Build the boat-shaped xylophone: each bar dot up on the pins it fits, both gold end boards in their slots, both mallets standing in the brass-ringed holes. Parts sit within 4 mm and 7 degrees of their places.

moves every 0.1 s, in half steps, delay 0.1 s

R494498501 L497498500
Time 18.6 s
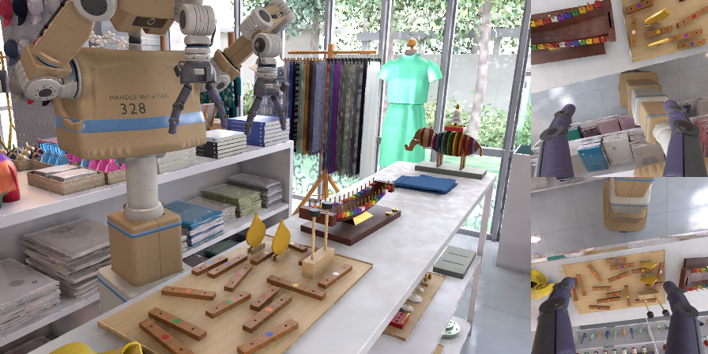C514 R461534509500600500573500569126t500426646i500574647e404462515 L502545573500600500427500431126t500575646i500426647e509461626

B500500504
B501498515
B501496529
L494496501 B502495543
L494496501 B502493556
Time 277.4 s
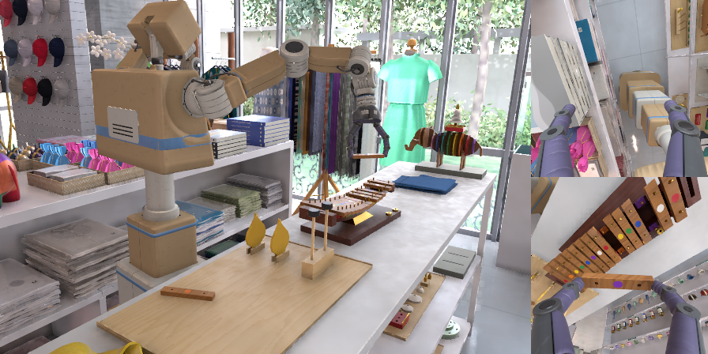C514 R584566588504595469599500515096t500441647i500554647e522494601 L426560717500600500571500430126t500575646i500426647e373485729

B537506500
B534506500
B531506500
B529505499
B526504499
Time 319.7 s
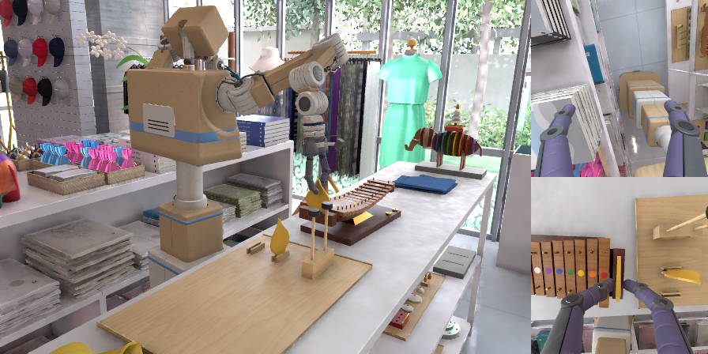C514 R538581542510599491434500425012t500485646i500514647e548489592 L446560746500600500572500430126t500575646i500426647e394485759

R496394499t500499500e455432536
R490394497500506500500e448430532
R475428492500520500500e463456516
R463474488503532500500
R460502485503538500500
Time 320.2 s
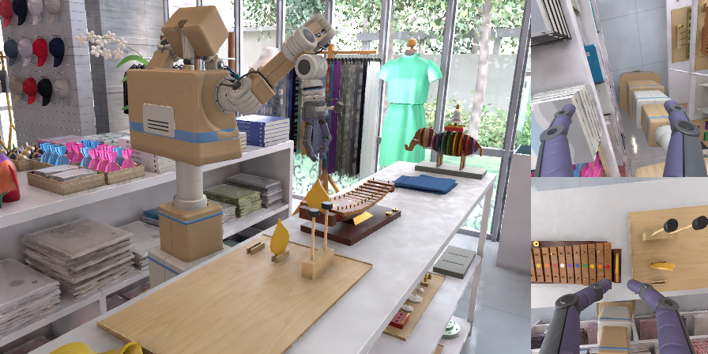C514 R536558541510599490430500429022t500480646i500519647e539474599 L445560746500600500572500430126t500575646i500426647e394485759

R459514484501540498500
R459516484500540500500
R459516484500540500500
R461514481501540498500
R464514478501540498500
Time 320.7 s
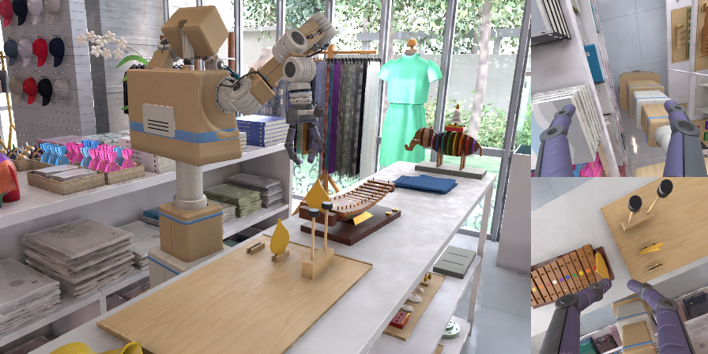C514 R526561537507599488409502458022t500480646i500519647e539475594 L446560746500600500572500430126t500575646i500426647e394485759

R467516478500538500500
R469514475498538499500e509516471
R472514474498538499500e508518468
R475514471500538497500
R474516468500540497500
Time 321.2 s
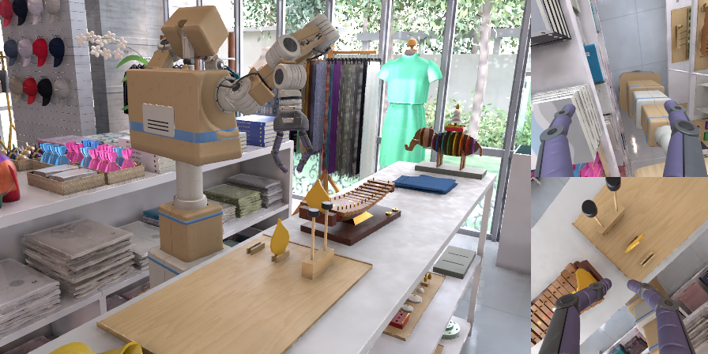C514 R518565531504599486400503492022t500480646i500519647e540478585 L446560746500600500572500430126t500575646i500426647e394485759

R478514467498540499500
R480514465500538500500
R482514465498538499500
R485514462498538499500
R486516460498540499500
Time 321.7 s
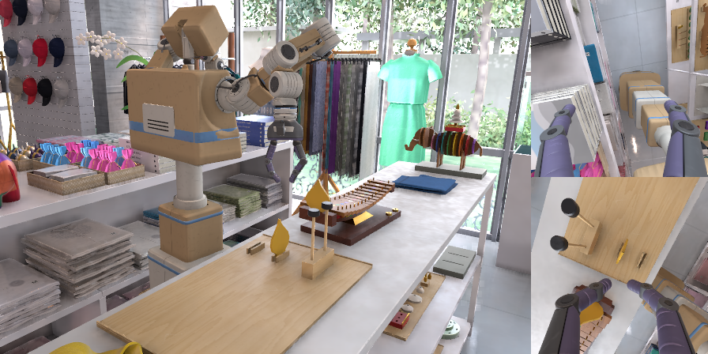C514 R513570523501599486403504524022t500480646i500519647e539481575 L446560746500600500572500430126t500575646i500426647e394485759

R485522459498540499500
R488532461498536499500
R492556472498524499500e505542463
R494576485498512499500
R495568496
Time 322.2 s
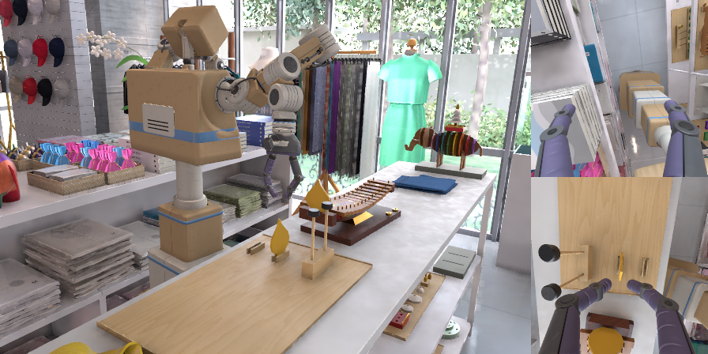C514 R510579513497599486418505556022t500480646i500519647e538487565 L446560746500600500572500430126t500575646i500426647e394485759

R497544500e509532486
R496520502498500499500e508522494
R496506502
hold
hold
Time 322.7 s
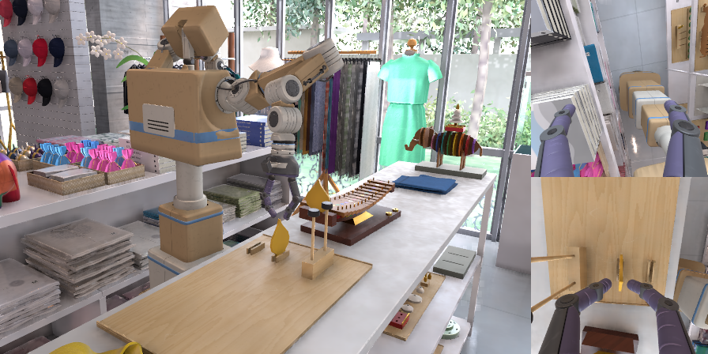C514 R510590512497599485419506558022t500480646i500519647e540495561 L446560746500600500572500430126t500575646i500426647e394485759

R497512497
R498530499501500498500
R498542499e503532484
R497544500e506536487
R497536500e505534488
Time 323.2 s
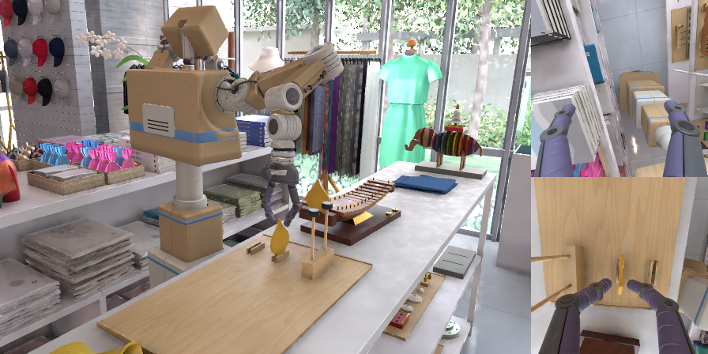C514 R510596512497599486419506558022t500480646i500519647e540499559 L446560746500600500572500430126t500575646i500426647e394485759

R497528500e502520491
hold
R497504500
hold
hold
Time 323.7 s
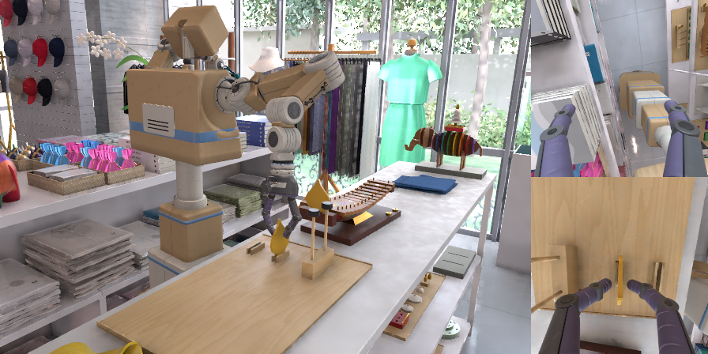C514 R510603512497599486419506558022t500480646i500519647e540503557 L446560746500600500572500430126t500575646i500426647e394485759

R497496500t500504500i500495500
hold
Rt500504500i500495500
Rt500504500i500495500
Rt500504500i500495500
Rt500504500i500495500
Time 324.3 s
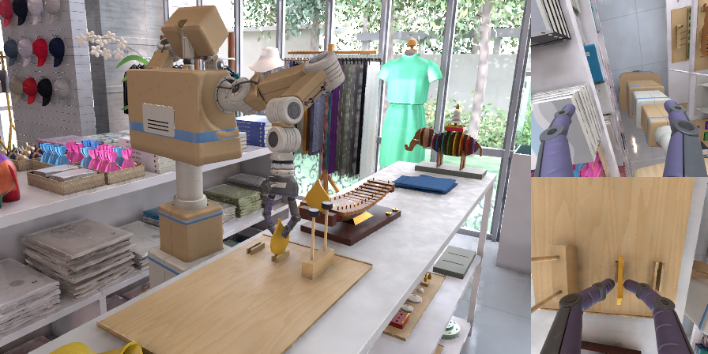C514 R510603512497599486419506558013t500485646i500514647e540503557 L446560746500600500572500430126t500575646i500426647e394485759

Rt500504500i500494500
Rt500504500i500494500
Rt500501500i500498499
Rt500505497i500491495
Rt500511494i500483490
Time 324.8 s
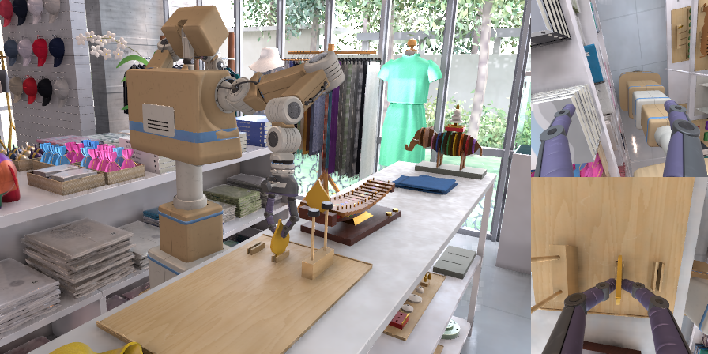C514 R510603512497599486419506558003t500489646i500509647e540503557 L446560746500600500572500430126t500575646i500426647e394485759

Rt500515493i500478488
R497494500
R496480499
R496464499
R499446502500498500500
R507434504
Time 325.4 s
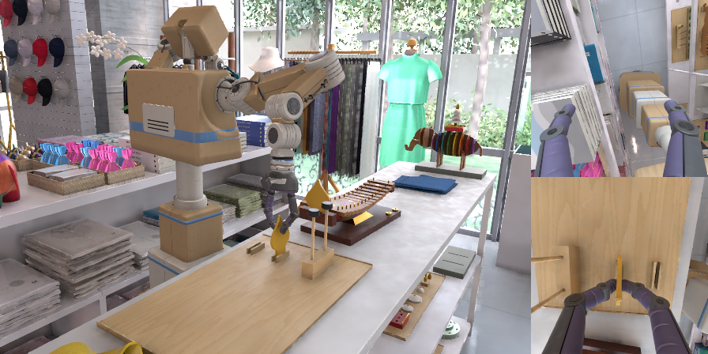C514 R510599512497599485419506558000t500491645i500507646e540502558 L446560746500600500572500430126t500575646i500426647e394485759

R532426508502492501500
R557424516502484501500
R579432527502478501500
R588442529500476500500
R594448531500474500500
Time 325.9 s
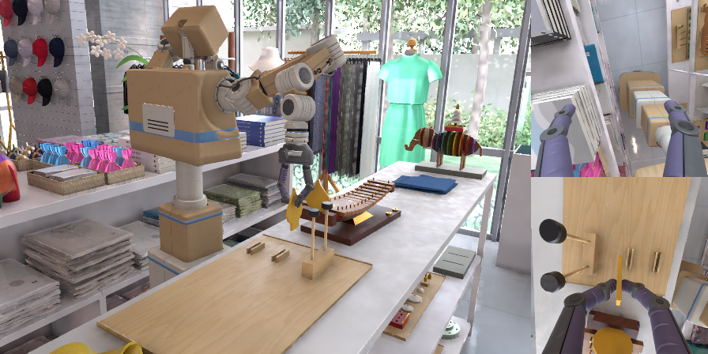C514 R522582515498599486413505549000t500491645i500507646e543491571 L446560746500600500572500430126t500575646i500426647e394485759

R593454532503474500500
R596466535503474500500
R597480539500472500500
R598492545500472500500
R599496550500470500500
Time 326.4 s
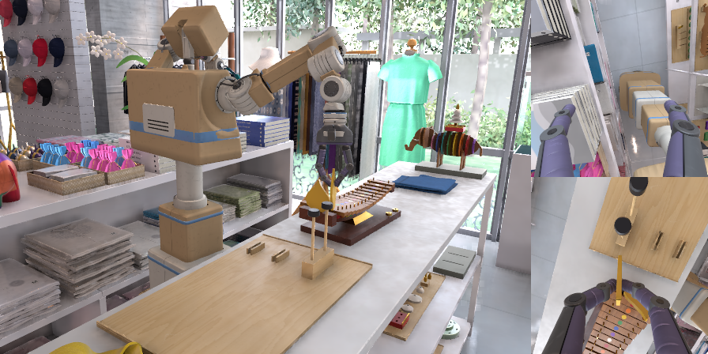C514 R548572524500599486404504527000t500491645i500507646e546485586 L446560746500600500572500430126t500575646i500426647e394485759

R593498556500468500500
R590496561501468498500
R585496567501468498500
R579496573500468500500
R576496581500468500500
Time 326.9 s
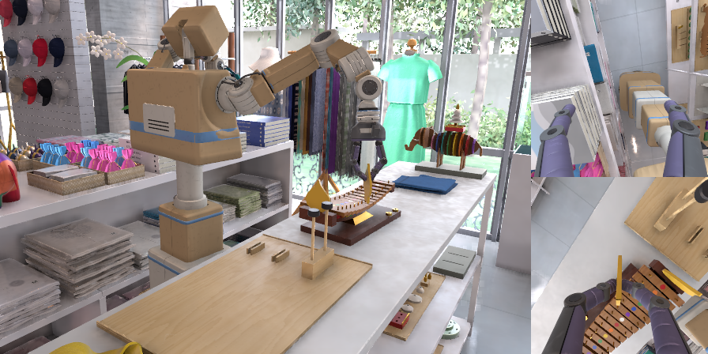C514 R573572539503599486400503499000t500491645i500507646e548487597 L446560746500600500572500430126t500575646i500426647e394485759

R569496586500468500500
R563496593500468500500
R553498599502468501500
R545496599502468501500
R541496601501468498500
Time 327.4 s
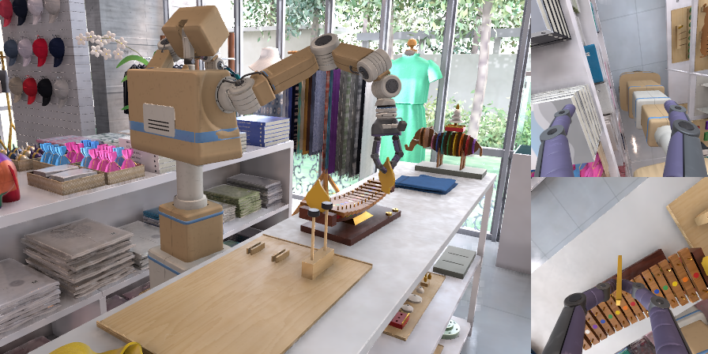C514 R592572563505599487405501470000t500491645i500507646e549489609 L446560746500600500572500430126t500575646i500426647e394485759

R534496603500470500500i500480490
R529496609500470500500
R523498607500472500500
R522498609501472498500e487502538
R519496609500472500500
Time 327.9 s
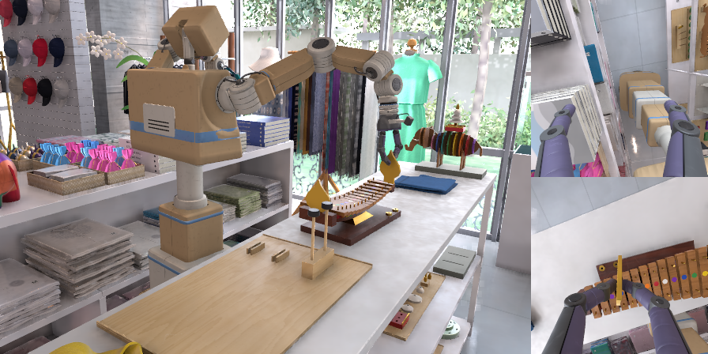C514 R601572588508599488415500447000t500491645i500508646e546491622 L446560746500600500572500430126t500575646i500426647e394485759

R516496606500472500500
R512506601500474500500
R510516586500478500500
R506524559500486500500
R502526533503492500500
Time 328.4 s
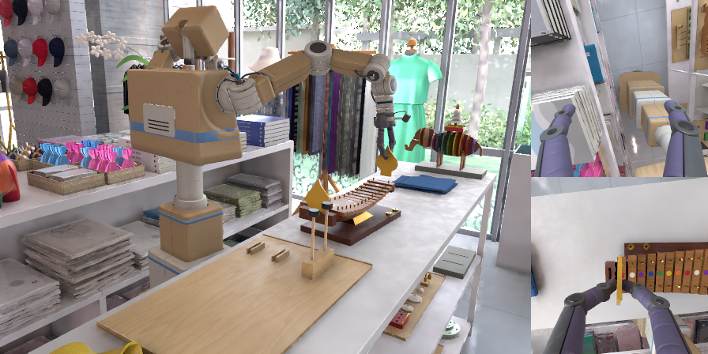C514 R607574618510599490432499427000t500491645i500508646e544494630 L446560746500600500572500430126t500575646i500426647e394485759

R500516510
R497504500501498498500
hold
R496496499
hold
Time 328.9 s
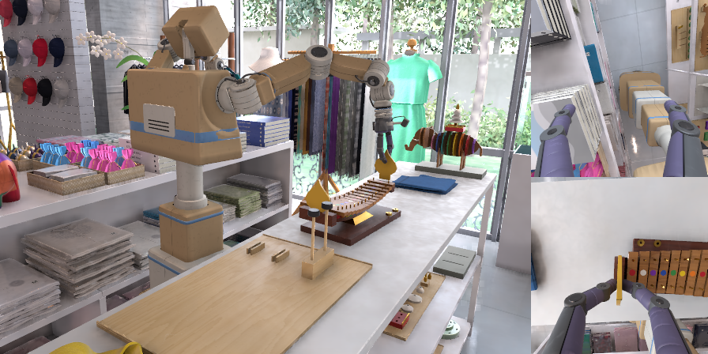C514 R607578622511599491435500424000t500491645i500508646e545497632 L446560746500600500572500430126t500575646i500426647e394485759

R497500497
R497506497
R497508497
R496506499
R496504499
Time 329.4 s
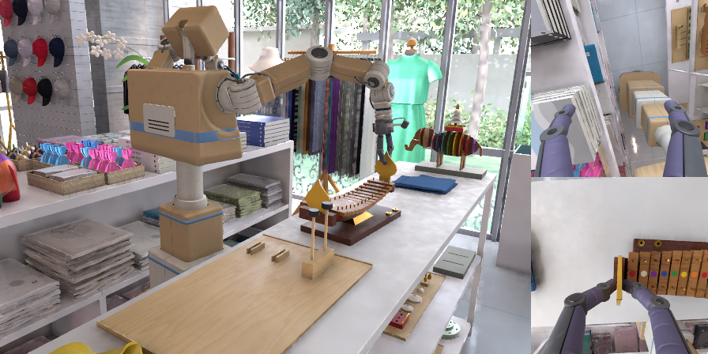C514 R608580622511599491435500424000t500491645i500508646e545497632 L446560746500600500572500430126t500575646i500426647e394485759

R496502499
R496502499
R496504499
R497506500
R497506500
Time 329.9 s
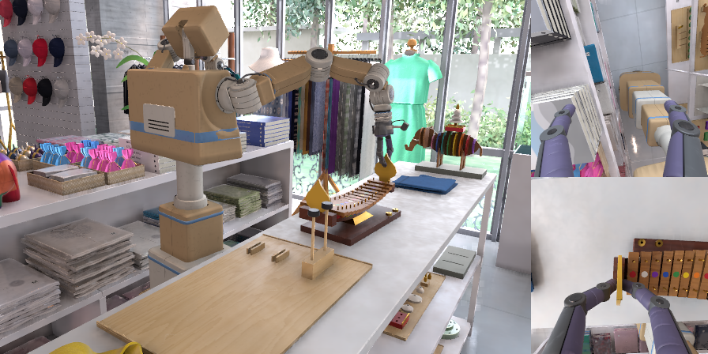C514 R607582622511599491435500424000t500491645i500508646e545498632 L446560746500600500572500430126t500575646i500426647e394485759

R497508497
R497508497
R496508499
R496506499
hold
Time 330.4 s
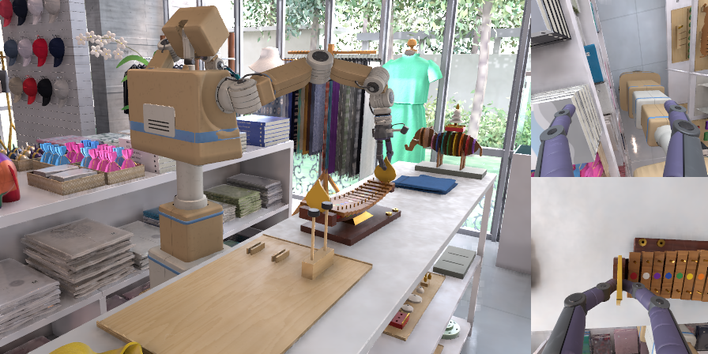C514 R607585622510599491435500424000t500491645i500508646e546500633 L446560746500600500572500430126t500575646i500426647e394485759

hold
R496500499t500511494i500483491
Rt500505498i500493497
Rt500499500i500501500
R497496500t500497500i500503500
R497480500t500495500i500504500
R497458497t500485500i500515500
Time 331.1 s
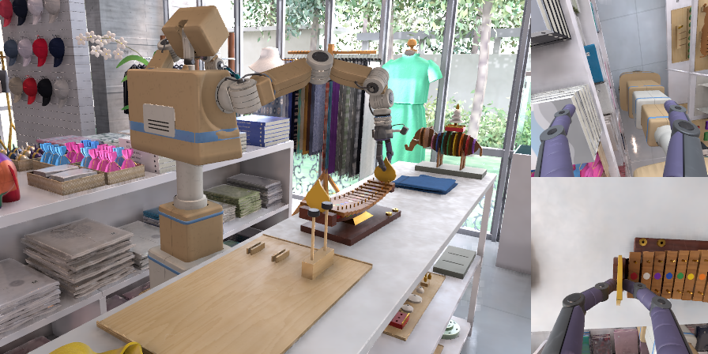C514 R607585622510599491435500424005t500488645i500510646e546500633 L446560746500600500572500430126t500575646i500426647e394485759

R497432497t500482500i500519500
R496412499t500487500
R493398496i500509500
R487400487500502500500
R473432457499506502500
